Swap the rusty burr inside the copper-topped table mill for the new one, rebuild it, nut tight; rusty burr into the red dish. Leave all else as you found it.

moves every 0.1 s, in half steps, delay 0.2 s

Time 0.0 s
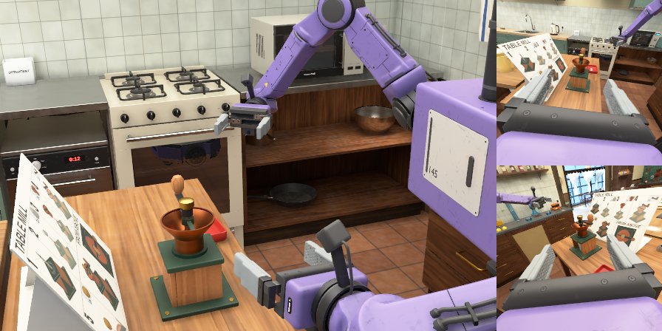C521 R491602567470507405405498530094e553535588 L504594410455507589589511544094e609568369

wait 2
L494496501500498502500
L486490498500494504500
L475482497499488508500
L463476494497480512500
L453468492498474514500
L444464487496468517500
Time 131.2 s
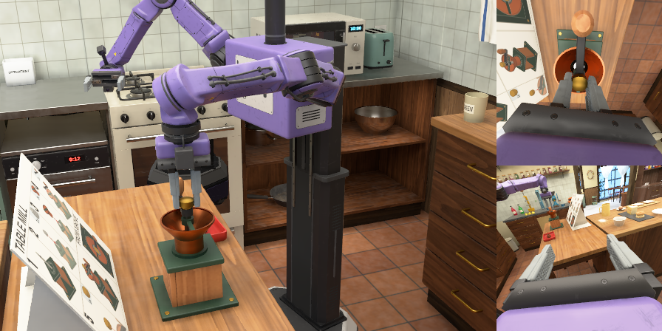C521 R382602691506507400400498494094e433535734 L467613491500600500599500516028e525565552

hold
hold
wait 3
L500500500500474500500
L500500500500430500500
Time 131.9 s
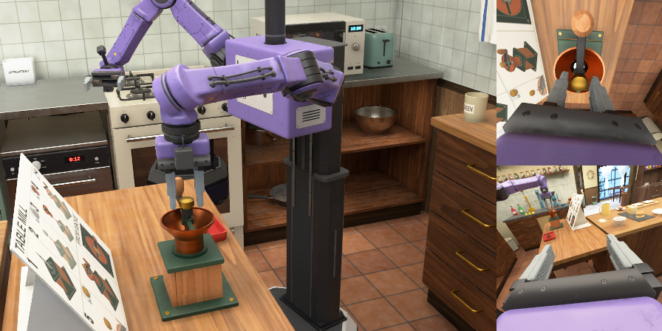C521 R382602691506507400400498494094e433535734 L467613491500600500599500516040e525565552

L500500500500390500500
L500498500500366500500
L500498500500358500500
L500500500500354500500
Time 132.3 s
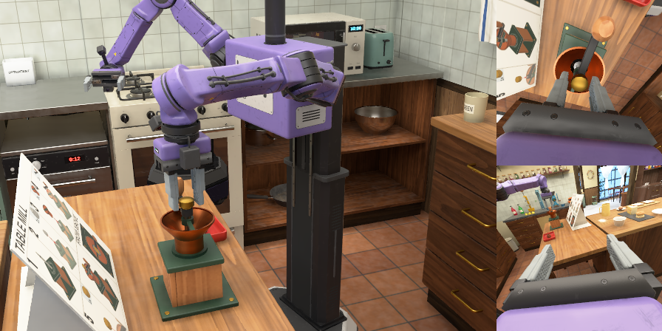C521 R382602691506507400400498494094e433535734 L467613491500600500585500553040e525565552

L502500500500354500500
L502500500500354500500
L502500500500354500500
L500500502500354500500
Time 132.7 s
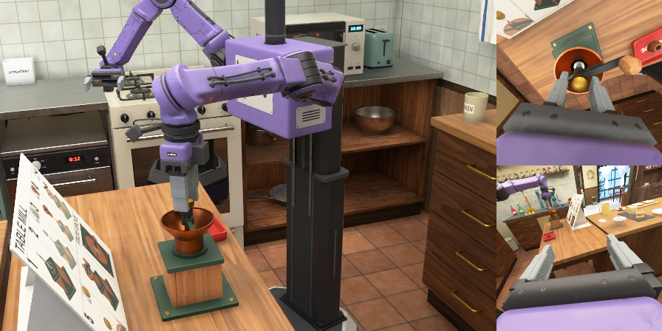C521 R382602691506507400400498494094e433535734 L467613491500600500518500598040e525565552

L500500502500354500500
L500500500500354500500
L500500500500354500500
L500500500500354500500
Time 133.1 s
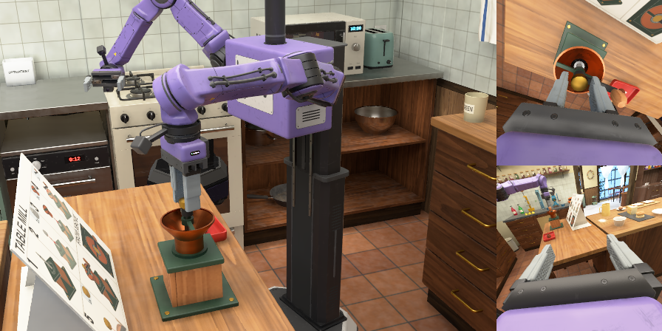C521 R382602691506507400400498494094e433535734 L467613491500600500439500579040e525566551

L500500500500354500500
L500500500500354500500
L500500500500352500500
L500500500500352500500
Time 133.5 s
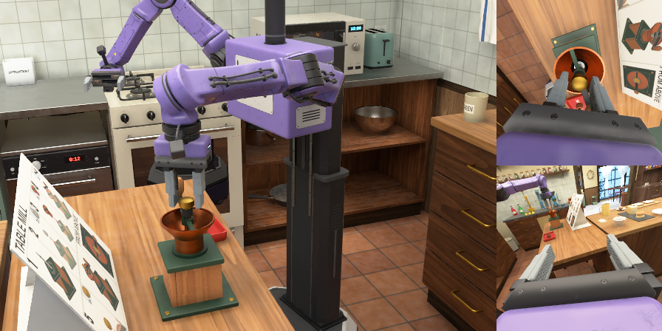C521 R382602691506507400400498494094e433535734 L467613491500600500400500508040e526566551

L500500500500354498500
L500500500500354500500
L500500500500354500500
L500500502500354500500
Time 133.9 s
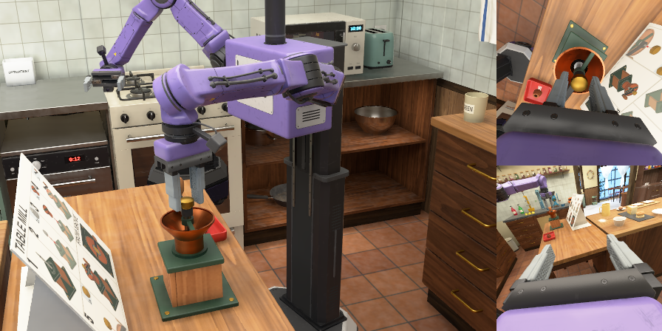C521 R382602691506507400400498494094e433535734 L467613491500600500428500431040e526566551

L500500502502354500500
L500498500500354500500
L500500500500378500500
L500500500500424500500
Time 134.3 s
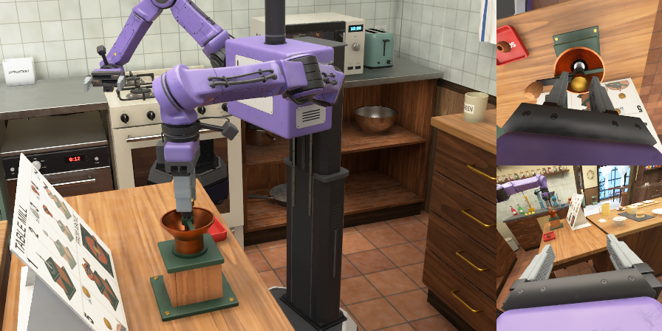C521 R382602691506507400400498494094e433535734 L467613491500600500514500401040e526567551

hold
hold
L500500500500496500461
hold
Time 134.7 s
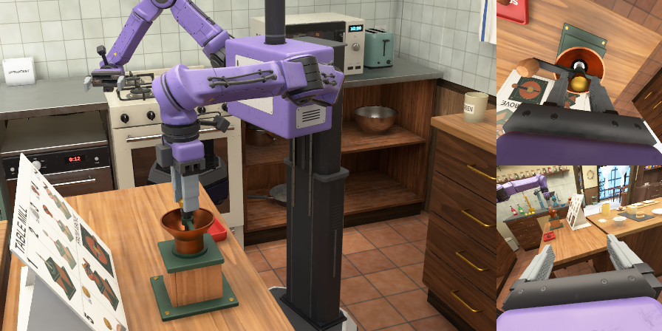C521 R382602691506507400400498494094e433535734 L467613491500600500545500411040e526567551

L500500500500500500500
hold
L500500500500526500500
L500500500500570500500
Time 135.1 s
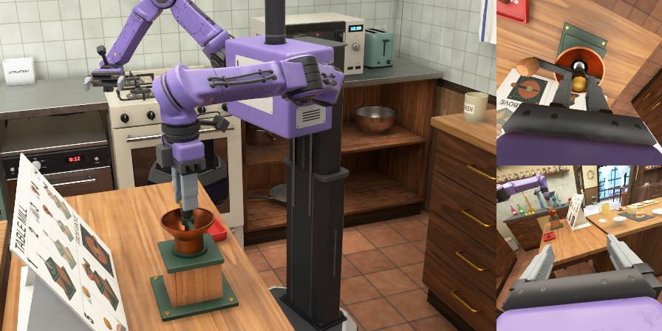C521 R382602691506507400400498494094e433535734 L467613491500600500546500411028e525567551

L500500500500610500500
L500500500500634500500
L500500500500642500500
L500500500500646500500
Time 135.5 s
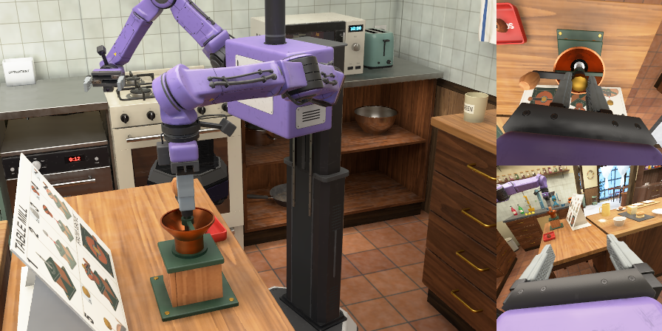C521 R382602691506507400400498494094e433535734 L467613491500600500507500400028e525567551

L500500500500646500500
L500500500500646500500
L500500500500646500500
L500500500500648500500
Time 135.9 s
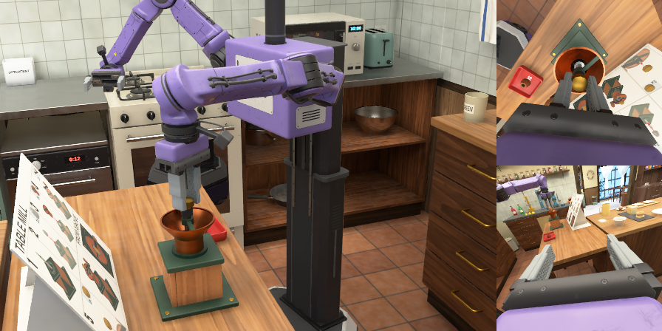C521 R382602691506507400400498494094e433535734 L467613491500600500424500435028e526566551

L500500500500648500500
L500500500500646500500
L500500500500646500500
L500500500500646500500
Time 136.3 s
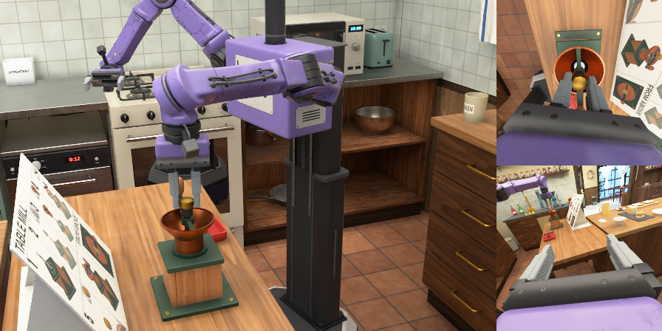C521 R382602691506507400400498494094e433535734 L467613491500600500400500503028e526566551

L500500500500646500500
L500500500500646500500
L500500500500646500500
L500500500500648500500
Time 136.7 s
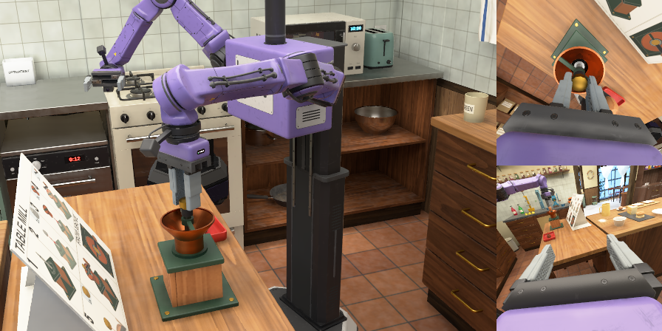C521 R382602691506507400400498494094e433535734 L467613491500600500435500576028e526566551

L500500500500648500500
L500500500500646500500
L500500500500646500500
L500500500500646500500
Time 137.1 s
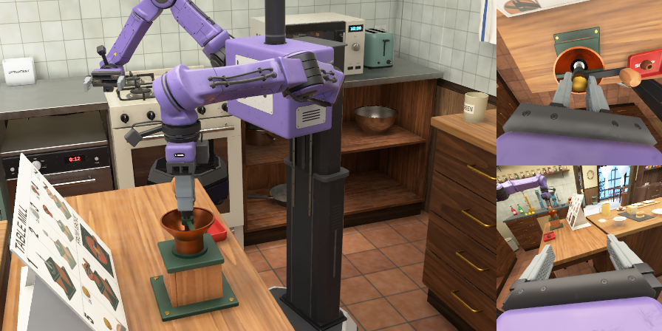C521 R382602691506507400400498494094e433535734 L467613491500600500513500599028e525565551

L500500500500646500500
L500500500500646500500
L500500500500622500500
L500500500500578500500
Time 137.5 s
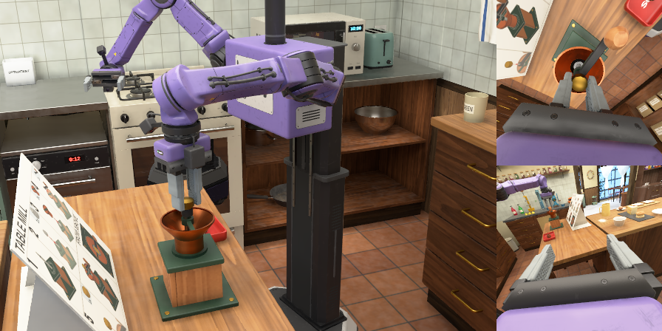C521 R382602691506507400400498494094e433535734 L467613491500600500582500557028e525565552

hold
hold
hold
hold
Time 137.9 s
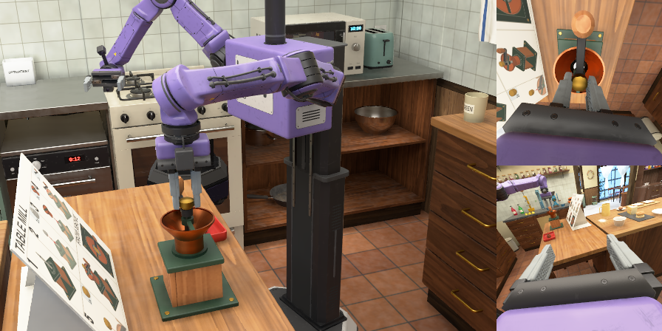C521 R382602691506507400400498494094e433535734 L467613491500600500599500516028e525565552

L500500502500500500511
hold
hold
L500498500
L500498500500492500500
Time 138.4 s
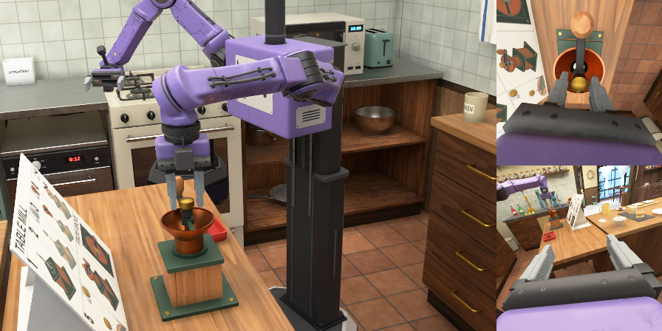C521 R382602691506507400400498494094e433535734 L467613491500600500599500516039e525565552

L500500500500454500500
L500500500500408500500
L500500500500374500500
L500500500500360500500
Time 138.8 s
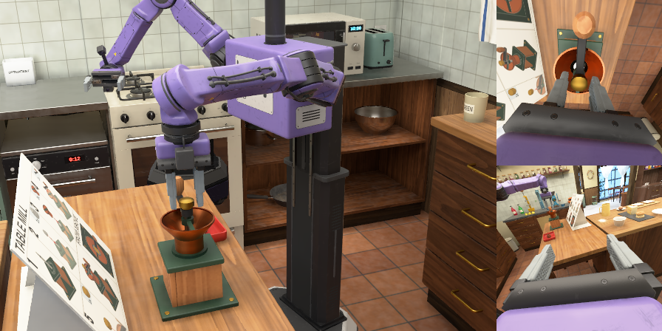C521 R382602691506507400400498494094e433535734 L467613491500600500597500523039e525565552

L500500500500356500500
L500500500500354500500
L502500500500354500500
L502500500500354500500
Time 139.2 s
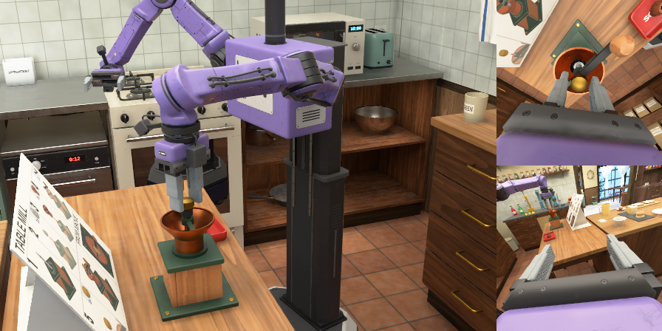C521 R382602691506507400400498494094e433535734 L467613491500600500556500583039e525565552

L500500500500354500500
L500500500500354500500
L500500500500354500500
L500500500500354500500
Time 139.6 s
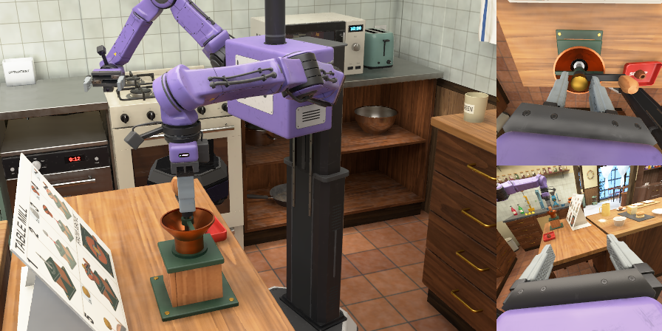C521 R382602691506507400400498494094e433535734 L467613491500600500476500597039e525566551

L500500500500354500500
L500500500500354500500
L500500500500354500500
L500500500500354500500
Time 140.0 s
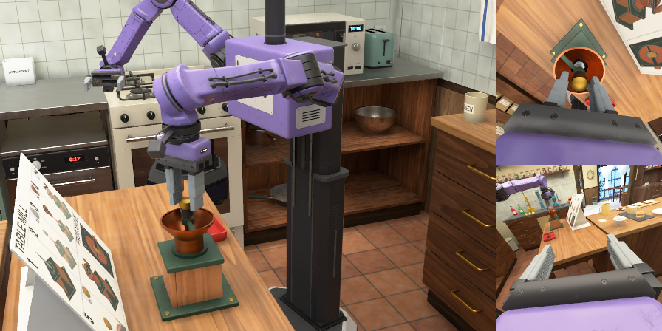C521 R382602691506507400400498494094e433535734 L467613491500600500412500547039e526566551

L500500500500354498500
L500500500500354498500
L500498500500354500500
L500498502500354500500
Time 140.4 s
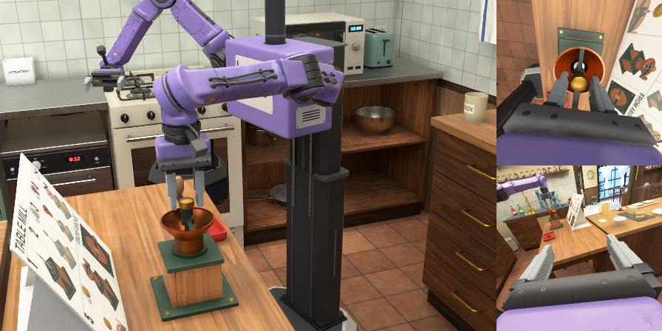C521 R382602691506507400400498494094e433535734 L467613491500600500406500466039e526566551

L500498502500354500500
L502500500500352500500e498496502
L502500500500352500500
L500500500500354500500
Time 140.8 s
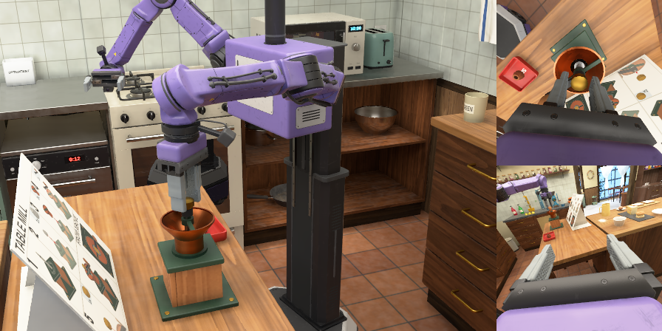C521 R382602691506507400400498494094e433535734 L467613491500600500462500408039e526567551

L500500500500354500500
L500500500500362500500
L500500500500400500500
hold
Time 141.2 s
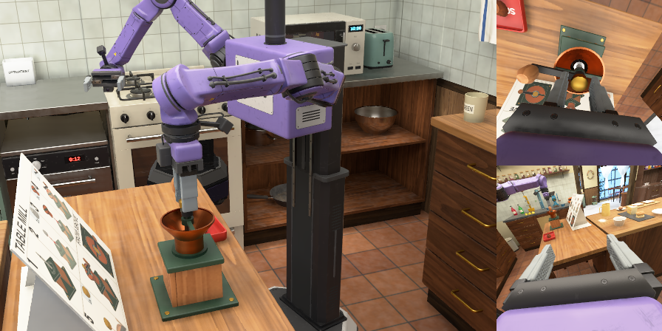C521 R382602691506507400400498494094e433535734 L467613491500600500553500415039e525566551

L500500500500480500500
L500500500500494500461
hold
hold
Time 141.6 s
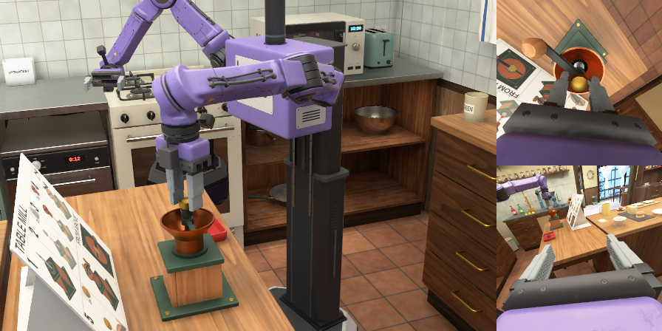C521 R382602691506507400400498494094e433535734 L467613491500600500578500437039e525566551

hold
L500500500500508500500
L500500500500548500500
L500500500500592500500
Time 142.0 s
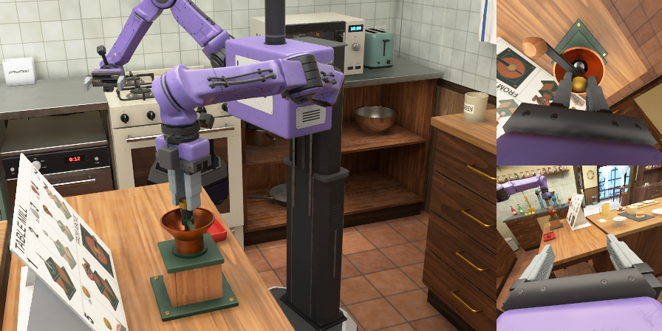C521 R382602691506507400400498494094e433535734 L467613491500600500578500437028e525566551

L500500500500626500500
L500500500500640500500
L500500500500644500500
L500500500500646500500
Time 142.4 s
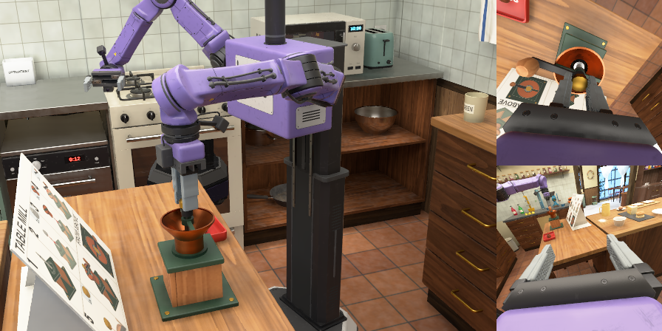C521 R382602691506507400400498494094e433535734 L467613491500600500538500407028e525566551

L500500500500646500500
L500500500500646500500
L500500500500646500500
L500500500500646500500
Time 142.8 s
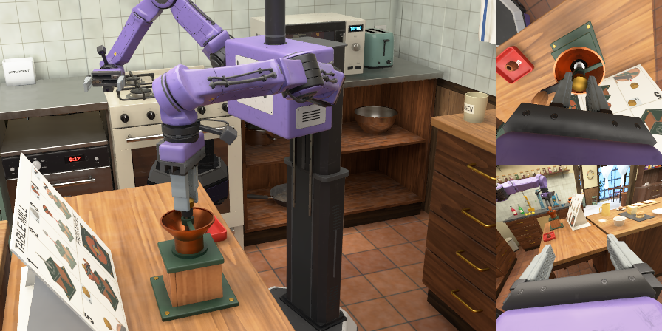C521 R382602691506507400400498494094e433535734 L467613491500600500457500410028e525566551

L500500500500646500500
L500500500500646500500
L500500500500646500500
L500500500500648500500
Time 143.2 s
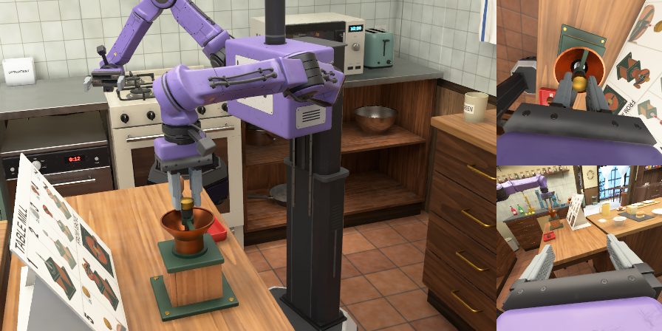C521 R382602691506507400400498494094e433535734 L467613491500600500404500471028e526566551

L500500500500648500500
L500500500500646500500
L500500500500646500500
L500500500500646500500
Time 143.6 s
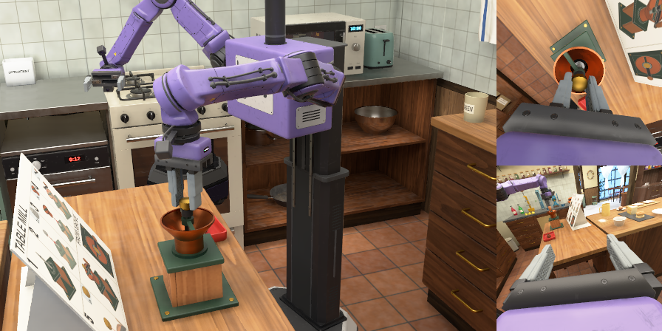C521 R382602691506507400400498494094e433535734 L467613491500600500415500552028e526565551

L500500500500646500500
L500500500500646500500
L500500500500646500500
L500500500498648500500
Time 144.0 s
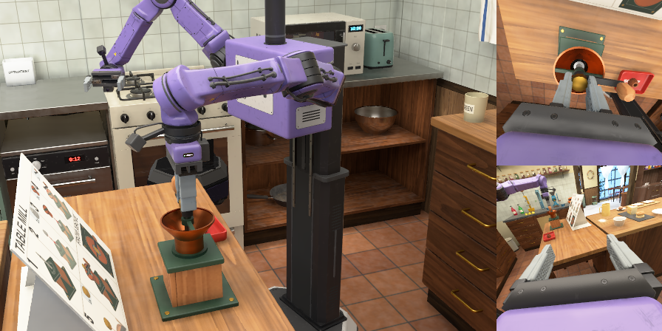C521 R382602691506507400400498494094e433535734 L467613491500600500481500598028e525565552

L500500500498648500500
L500500500500648500500
L500500500500650500500
L500500500500642500500
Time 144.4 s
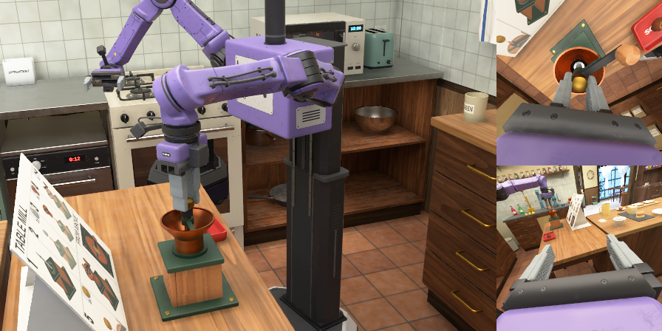C521 R382602691506507400400498494094e433535734 L467613491500600500567500574028e525565552

L500500500500604500500
L500500500500558500500
hold
hold
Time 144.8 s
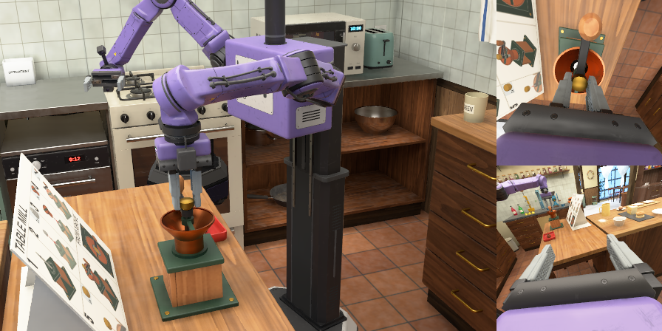C521 R382602691506507400400498494094e433535734 L467613491500600500597500522028e525565552

hold
hold
L500500500500502500532
hold
hold
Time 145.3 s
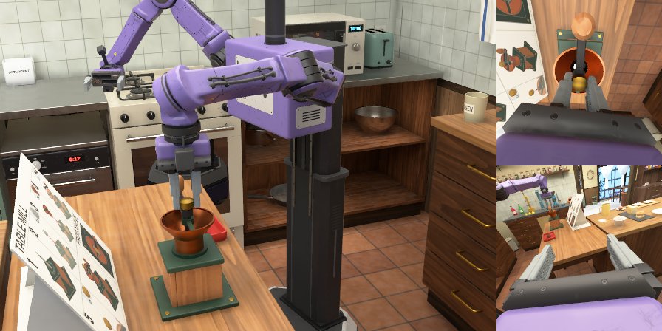C521 R382602691506507400400498494094e433535734 L467613491500600500599500517028e525565552

hold
L502488502
L502466504498498502500
L505448507493490507535
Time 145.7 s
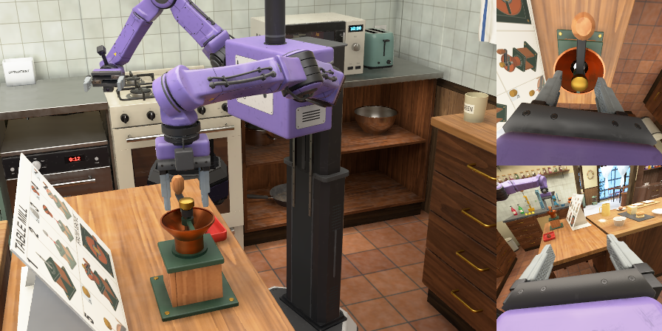C521 R382602691506507400400498494094e433535734 L467613491500600500599500516060e525565552

L510440515488482514500
L513442521484474518500
L515448526481470523500
L516454528481468525500
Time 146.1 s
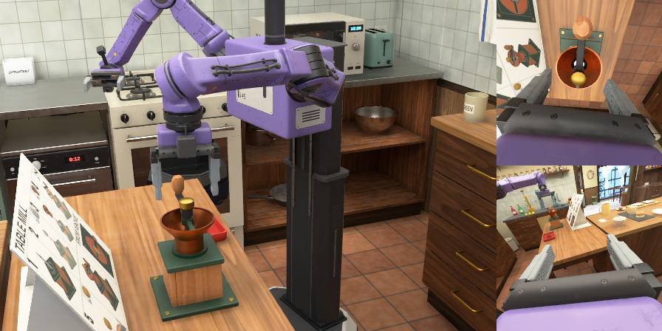C521 R382602691506507400400498494094e433535734 L468607492497600497598504521094e530561552

L516458528481468525500
L515460526481468525500
L515460526481468523500
L517460526481468523500
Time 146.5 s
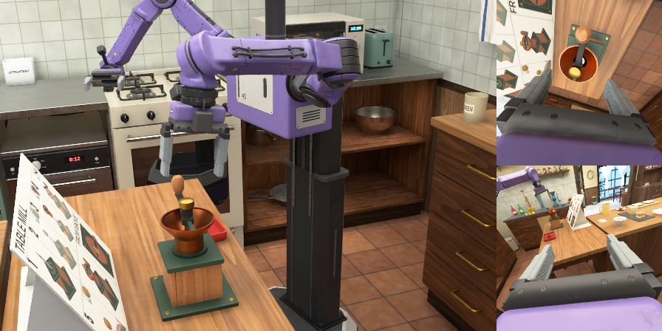C521 R382602691506507400400498494094e433535734 L470599496486598484591519536094e548558550

L517458526481468525500
L517460526481470525500
L515460524481470523500
L513468521484476518500
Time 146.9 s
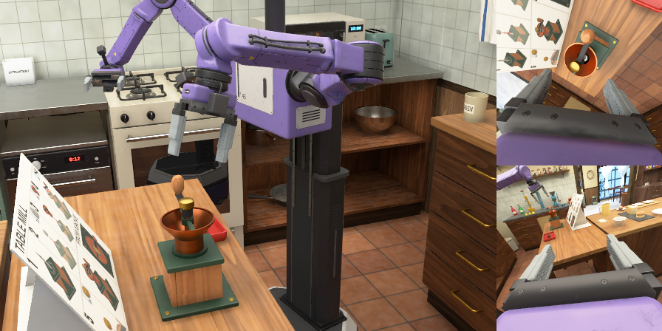C521 R382602691506507400400498494094e433535734 L473592501477592469579536549094e560561551

hold
hold
hold
hold
